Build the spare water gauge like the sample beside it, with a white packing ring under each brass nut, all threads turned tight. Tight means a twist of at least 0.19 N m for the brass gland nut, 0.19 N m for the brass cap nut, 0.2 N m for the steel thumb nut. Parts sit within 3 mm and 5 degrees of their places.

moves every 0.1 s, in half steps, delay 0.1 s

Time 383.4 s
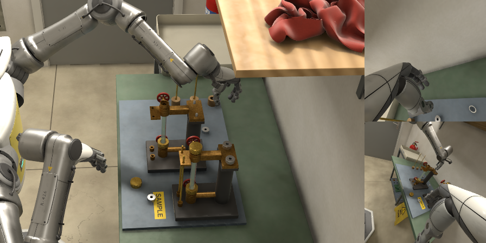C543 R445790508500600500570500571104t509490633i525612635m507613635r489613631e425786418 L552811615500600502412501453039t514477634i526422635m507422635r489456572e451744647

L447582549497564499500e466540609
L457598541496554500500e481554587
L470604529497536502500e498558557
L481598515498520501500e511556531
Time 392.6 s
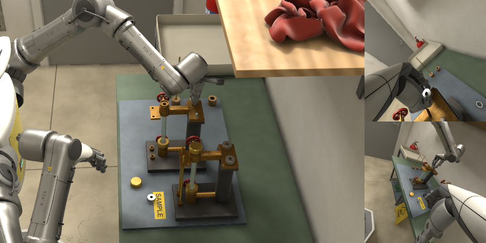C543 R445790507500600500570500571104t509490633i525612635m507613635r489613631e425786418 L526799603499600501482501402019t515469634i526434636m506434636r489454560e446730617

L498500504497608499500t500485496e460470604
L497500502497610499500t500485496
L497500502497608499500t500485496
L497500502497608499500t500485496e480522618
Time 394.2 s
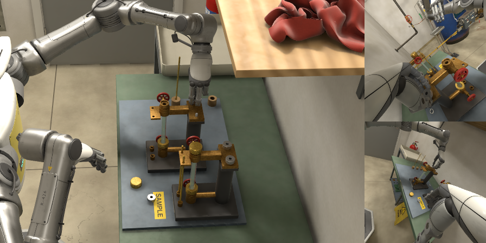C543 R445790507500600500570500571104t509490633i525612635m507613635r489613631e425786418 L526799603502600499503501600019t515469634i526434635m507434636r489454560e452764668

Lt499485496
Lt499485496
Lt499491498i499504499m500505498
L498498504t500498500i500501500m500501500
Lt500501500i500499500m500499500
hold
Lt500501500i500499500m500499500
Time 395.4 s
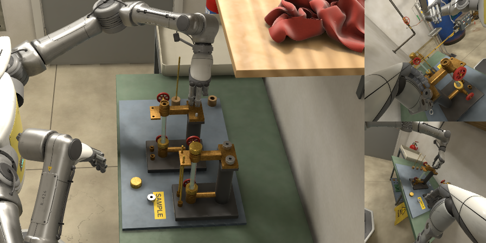C543 R445790508500600500570500571104t509490633i525612635m507613635r489613631e425786418 L526799603502600500504500600032t514474635i526427635m507426635r489455562e453765666

Lr500501506
Lm500502500r500500504
L497496502r500500503
L497492502
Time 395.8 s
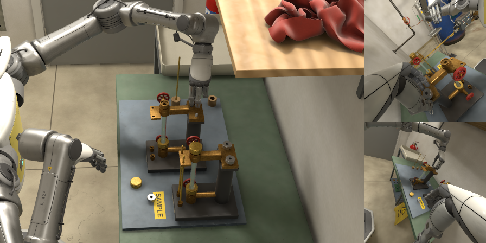C543 R445790508500600500570500571104t509490633i525612635m507613635r489613631e425786418 L526799603502600500504500600034t514474634i525425635m507424636r489457570e453765666

L497490502500490500500e496490500
L497490502500464500500e481482523
L497492502500438500500e465470539
L496494505500418500500e451456544
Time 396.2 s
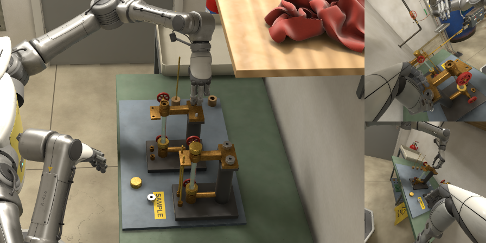C543 R445790507500600500570500571104t509490633i525612635m507613635r489613631e425786418 L526798603501600500486500599033t514474634i525425635m507425635r489456571e451762669

L495496503499408498500
L496498500499404498500e449432515
L497500499497402499500
L497498499499400498500
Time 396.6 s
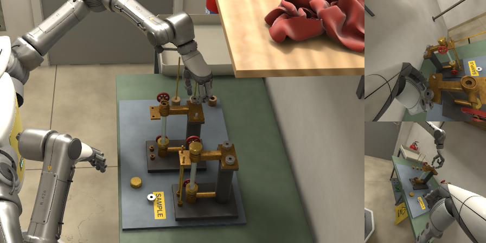C543 R445790508500600500570500571104t509490633i525612635m507613635r489613631e425786418 L526797603500600501420499560033t514474634i525425635m507425635r489456571e438746675

L497500499499402498500
L498500501499402498500e500450444
L499498503501402497500
L498496501502400499500
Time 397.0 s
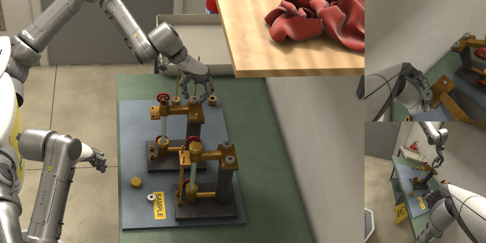C543 R445790508500600500570500571104t509490633i525612635m507613635r489613631e425786418 L526798603499600500400499500033t514474634i525425635m507425635r489456571e436737668

L497498502502400499500e525468403
L497500502502400499500
L498498501502402499500
L498498501503402501500e535502388
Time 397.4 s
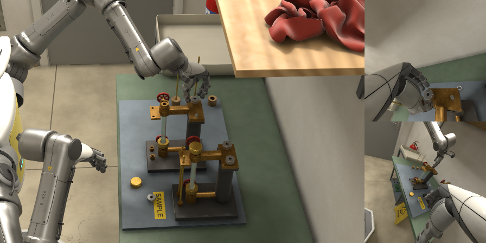C543 R445790507500600500570500571104t509490633i525612635m507613635r489613631e425786418 L526798603500600499427499432033t514474634i525425635m507425635r489456571e440730650

L497500502503406501500
L496508500502420499500
L496514500503440501500
L497508502501470502500
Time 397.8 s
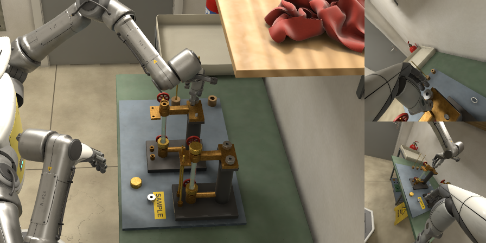C543 R445790507500600500570500571104t509490633i525612635m507613635r489613631e425786418 L526799603501600499482499402033t514474634i525425635m507425635r489456571e447732630

hold
hold
hold
Lt501496500i500503500m500503500
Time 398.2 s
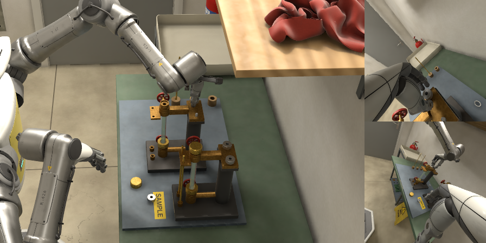C543 R445790508500600500570500571104t509490633i525612635m507613635r489613631e425786418 L526799603500600500490500401033t514474634i525425635m507425635r489456571e449734627

Lt501494500i500505500m500505500
Lt501494500i500505500m500505500
Lt501495500i500505500m500505500
Lt500500499i500505500m500505500
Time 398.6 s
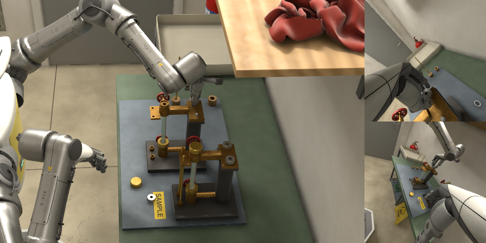C543 R445790507500600500570500571104t509490633i525612635m507613635r489613631e425786418 L526800603500600500489500401024t515469635i525430635m507430635r489456571e449734627

Li500505500m500505500
Lt501495499i500501499m500501499
Lt501488498i499502499m500502498r500500498
Lt502483496i499504498m500504497r500500497
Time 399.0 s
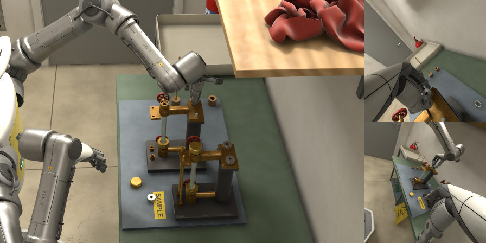C543 R445790508500600500570500571104t509490633i525612635m507613635r489613631e425786418 L526800603500600500490500401022t515470634i526432635m507432636r489456571e449734627

Lt502483495i499506498m500506497r500500497
L498498504500508500500t501485496i499507498r500500497
L498498504500534500500t501486496m500507498r500500497
L499498505500560500500t501486496r500500497e479480549
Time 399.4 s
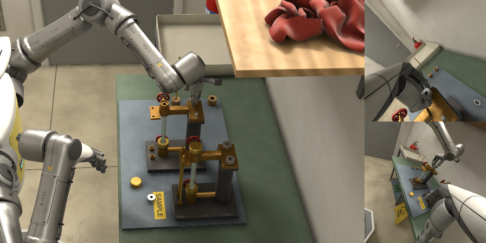C543 R445790507500600500570500571104t509490633i525612635m507613635r489613631e425786418 L526800602500600500484500401019t516467634i525432635m507431635r489456567e449734627

L499498505499580498500t501486496r500500497
L498498504499592498500t501485496r500499497
L498498504499596498500t501485496r500499497e471502598
L498498504500596500500t501485496r500499497
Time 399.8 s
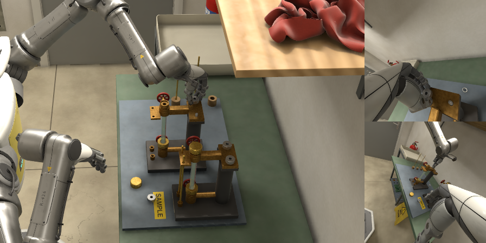C543 R445790507500600500570500571104t509490633i525612635m507613635r489613631e425786418 L526800603500600500430500429019t516468634i525432635m507432635r489456563e443730642

L498498504498598501500t501485496r500499498
L498498504497598499500t501485496e479534593
L498498504497598499500t501485496r500498499
L498498504497596499500t501485496
